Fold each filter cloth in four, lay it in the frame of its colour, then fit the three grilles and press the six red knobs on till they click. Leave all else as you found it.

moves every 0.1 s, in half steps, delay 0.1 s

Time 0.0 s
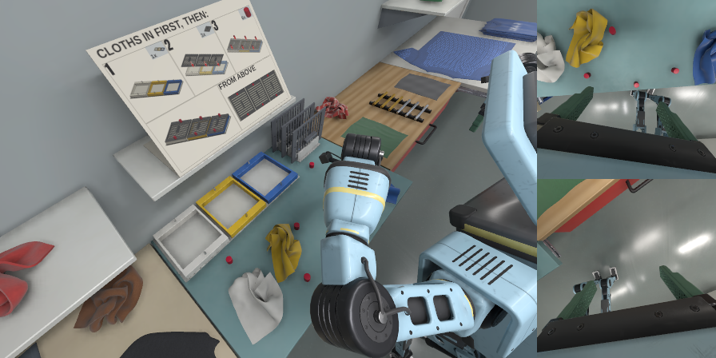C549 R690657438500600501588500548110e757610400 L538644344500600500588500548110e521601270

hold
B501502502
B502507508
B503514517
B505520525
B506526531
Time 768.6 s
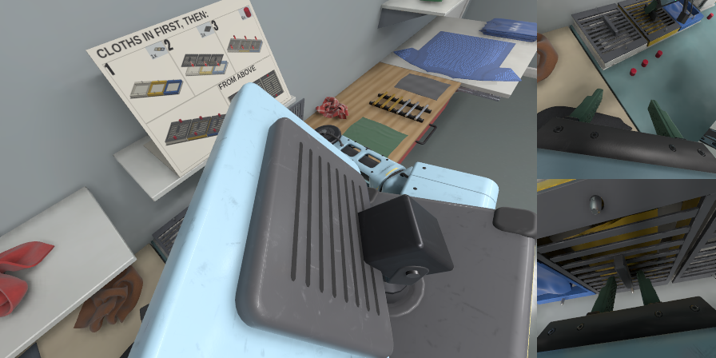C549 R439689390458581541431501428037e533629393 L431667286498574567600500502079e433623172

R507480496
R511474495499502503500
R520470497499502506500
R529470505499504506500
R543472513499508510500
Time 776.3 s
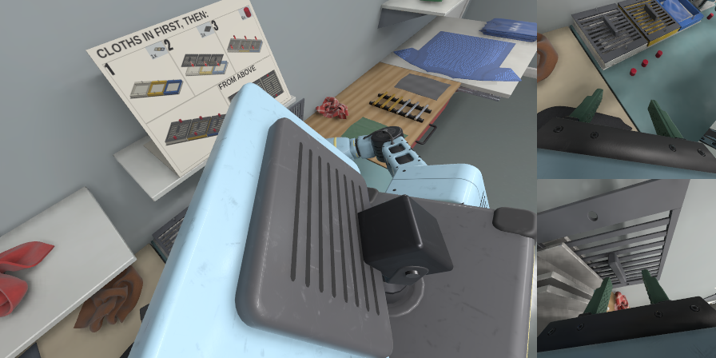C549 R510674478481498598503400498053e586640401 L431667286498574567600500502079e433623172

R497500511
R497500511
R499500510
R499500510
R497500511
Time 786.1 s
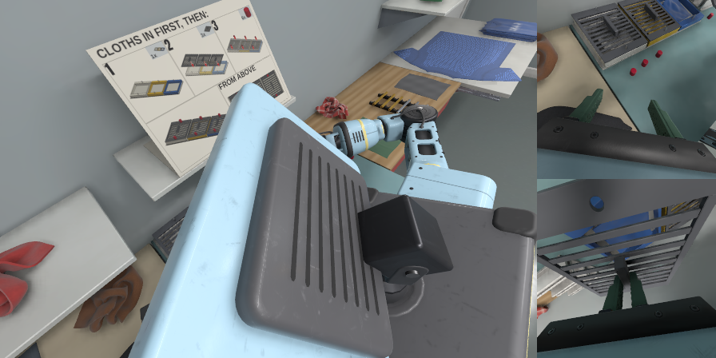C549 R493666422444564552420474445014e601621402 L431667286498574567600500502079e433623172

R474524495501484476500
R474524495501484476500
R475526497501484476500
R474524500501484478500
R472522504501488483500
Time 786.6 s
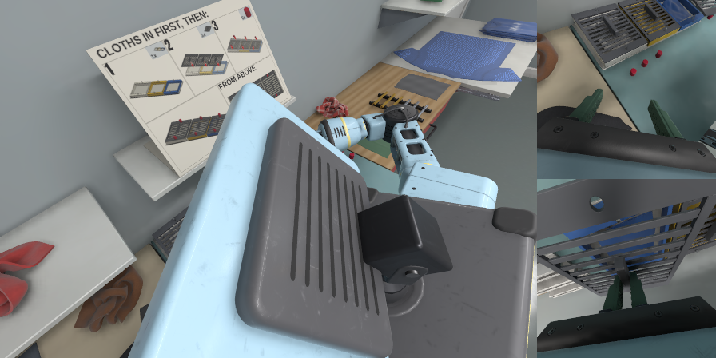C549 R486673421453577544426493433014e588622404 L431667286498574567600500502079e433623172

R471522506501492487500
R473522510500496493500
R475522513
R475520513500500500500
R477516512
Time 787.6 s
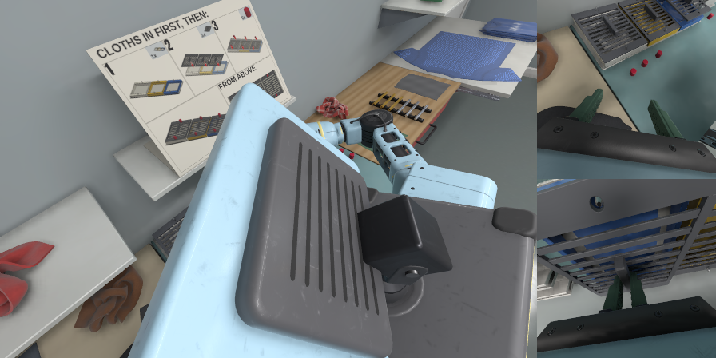C549 R474684426458581541431501427014e573626405 L431667286498574567600500502079e433623172

R498500501
hold
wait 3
R501500502
hold
R499502503
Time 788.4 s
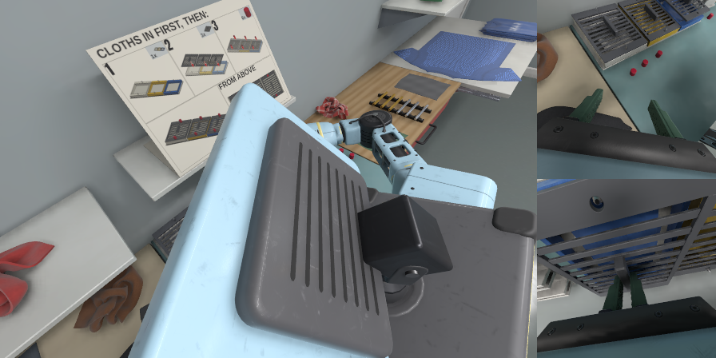C549 R474684426458581541431501427014e573626405 L431667286498574567600500502079e433623172

R499504503
R501504502
R500504500
R500506500
R500506500
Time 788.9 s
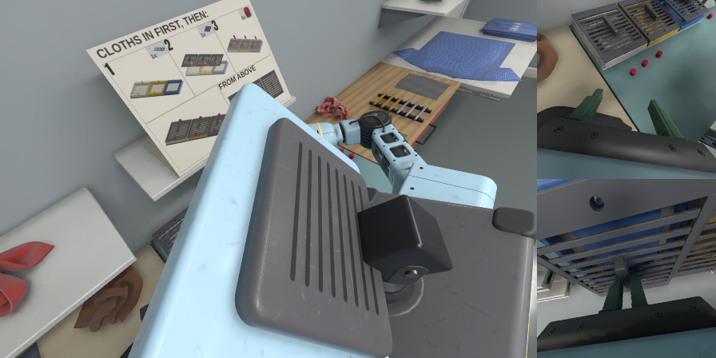C549 R474685427458581541431501427014e573627405 L431667286498574567600500502079e433623172

R500506500
R499506498
R501506497
R502504499
R500504500
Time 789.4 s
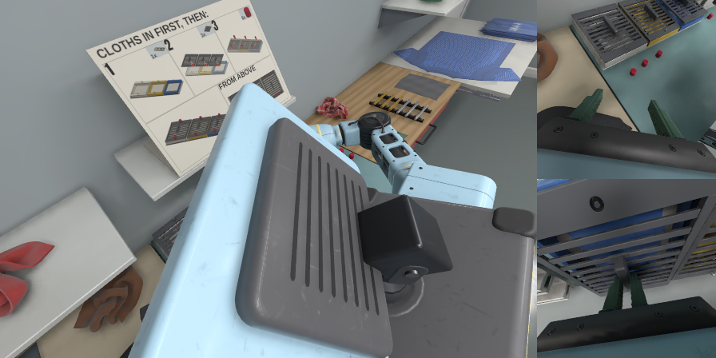C549 R474687427458581541431501427014e572628405 L431667286498574567600500502079e433623172

R500506500
R500506500
R500506500
R500504500
R500504500
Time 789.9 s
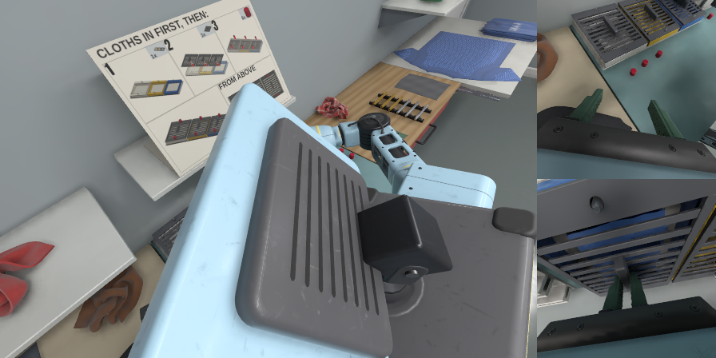C549 R474689427458581540431501427014e572628405 L431667286498574567600500502079e433623172

R500504500
R502506499
R502506499
R502508499
hold
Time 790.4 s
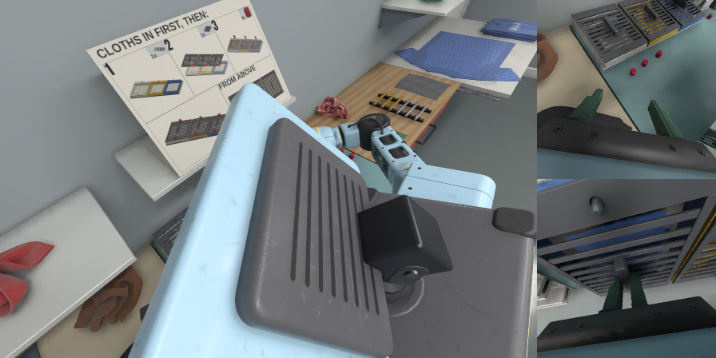C549 R474690427457581541431501427014e572629405 L431667286498574567600500502079e433623172

R500500500500500500500
R500500500499500498500
hold
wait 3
R502502499499500498523
hold
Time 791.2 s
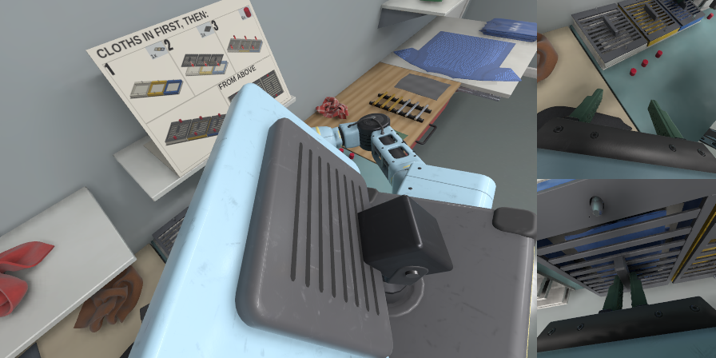C549 R474690427458581541431501427014e572629405 L431667286498574567600500502079e433623172

hold
hold
hold
hold
R500498500
hold
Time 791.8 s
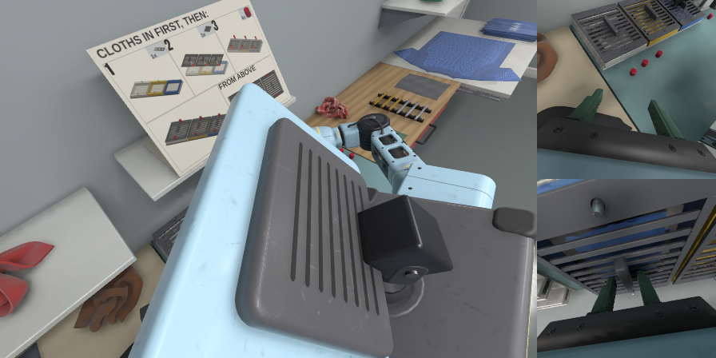C549 R474690427458581540431501427037e572629405 L431667286498574567600500502079e433623172

R502492499
R503488498500500500503
R504480495
R508476495
R514474496500502500500
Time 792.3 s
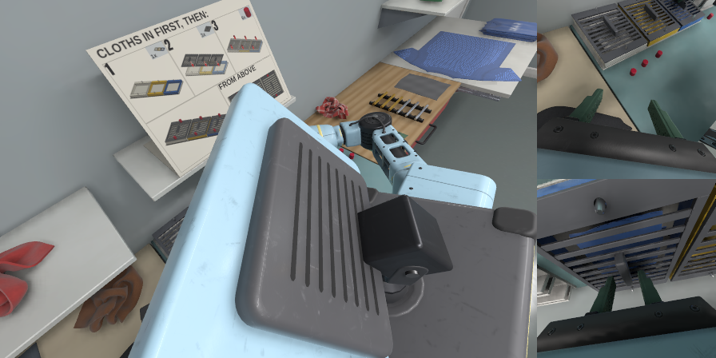C549 R475687426458581540431501427040e573628405 L431667286498574567600500502079e433623172

R522476498499502498500
R536482501495504496500
R550488504491504494503
R560494510490504492500
R567498513489506490500
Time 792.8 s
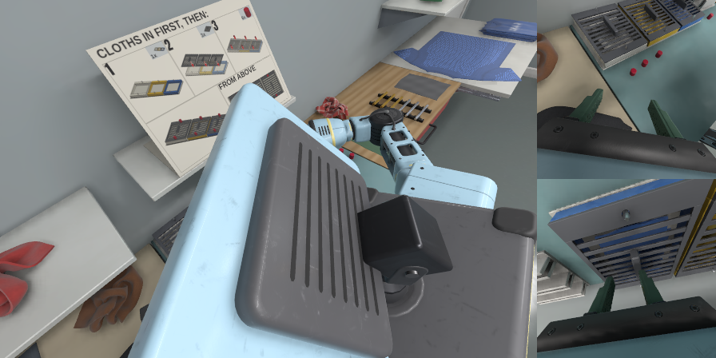C549 R484682426462584538429500429043e580625405 L431667286498574567600500502079e433623172

R570498513488506489500
R568498512489506490500
R567500513489506490500
R568504514489506490503
R561506514490506492500
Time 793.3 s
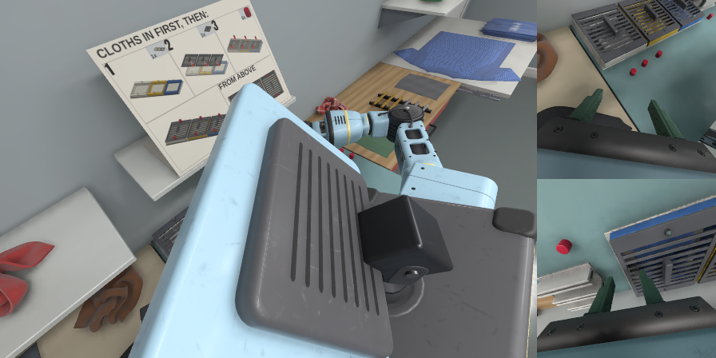C549 R503681430472591531425500433043e593622404 L431667286498574567600500502079e433623172

R554512516492506491500
R551516518493506493500
R548520520494506494503
R545520519492506495500
R542522518492506495500
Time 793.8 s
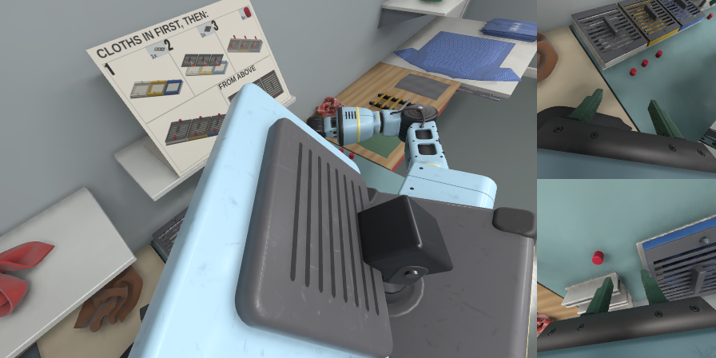C549 R519686435480595525422500438049e603621401 L431667286498574567600500502079e433623172

R540522520494506494500
R537518517495504496500
R529514513496504498500
R520510509498502497500
R510506505
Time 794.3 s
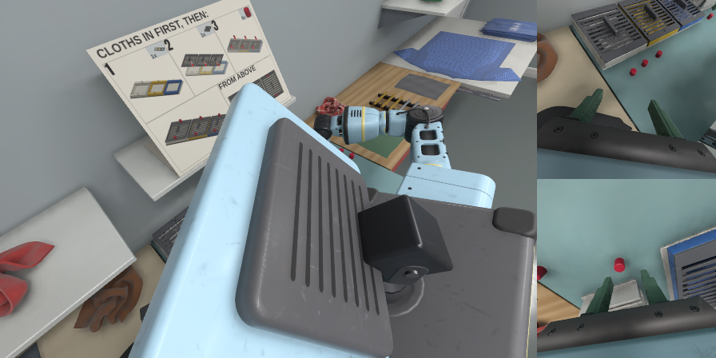C549 R527690439484596522419500441049e606621400 L431667286498574567600500502079e433623172

R504502502499502498500
R503500501
hold
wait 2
R500502500
R501506502
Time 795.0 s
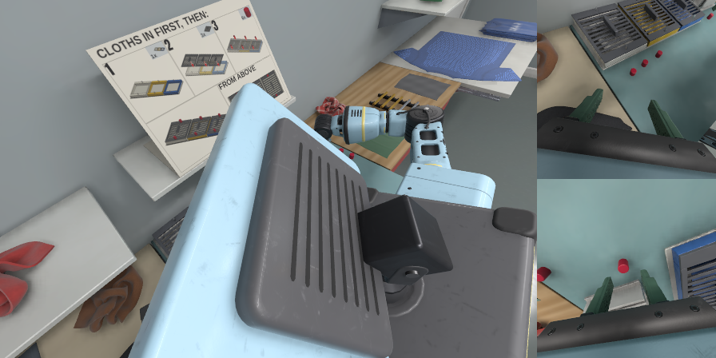C549 R528691439485597521419501442049e606621400 L431667286498574567600500502079e433623172

R502510503500498500494
R503514505
R505520504501500502495
R505522504
R505524504
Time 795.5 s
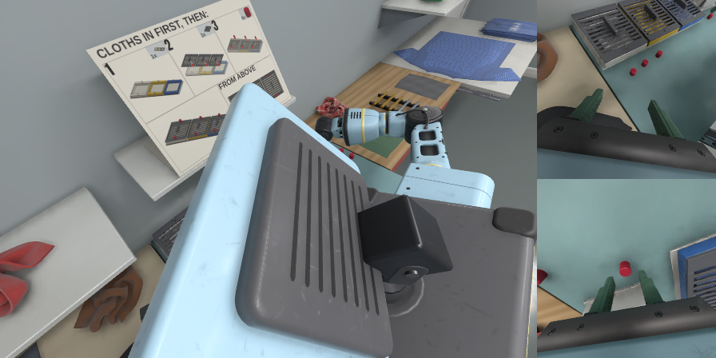C549 R529695440485596521419500441042e606622400 L431667286498574567600500502079e433623172

R499522503
R501520502
R500514500
R500508500
R500504500
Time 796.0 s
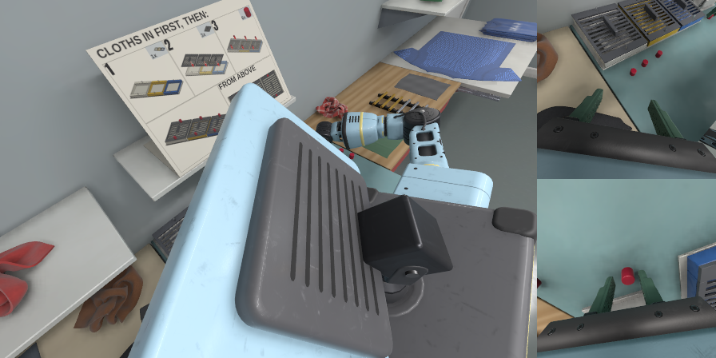C549 R529700441485596522419500441042e605623400 L431667286498574567600500502079e433623172

hold
hold
hold
R500500500498500501485
hold
R500500500
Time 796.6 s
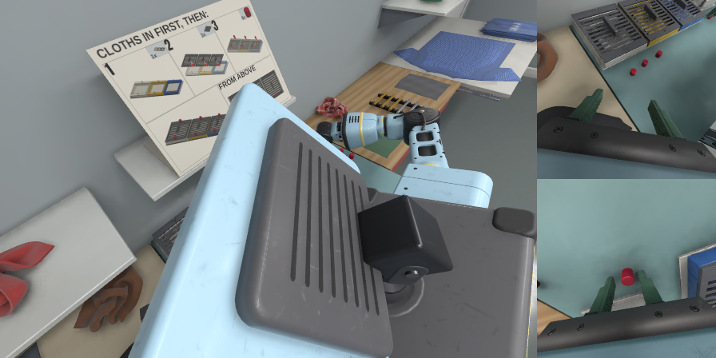C549 R529700441484597521419499441034e605623400 L431667286498574567600500502079e433623172

hold
R500500500502498499487
hold
R500500500500500500500
hold
R500500500500500500490
hold
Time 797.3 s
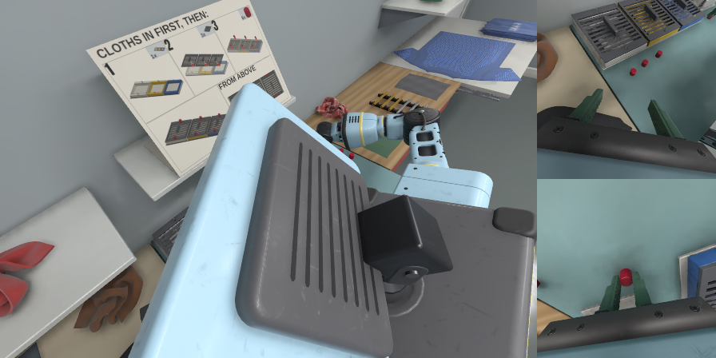C549 R529700441484596521419500441021e605623400 L431667286498574567600500502079e433623172

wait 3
R500498500
R499492498
R497484499
R496474498
R495466496
R496464493
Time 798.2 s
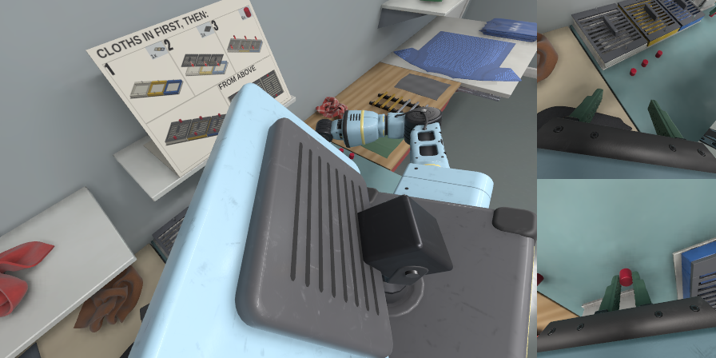C549 R529695440484596521420500441021e606622400 L431667286498574567600500502079e433623172

R494464490
R485466483500498500500e497488502
R477474474
R466480465498496501500
R462486458499494498500
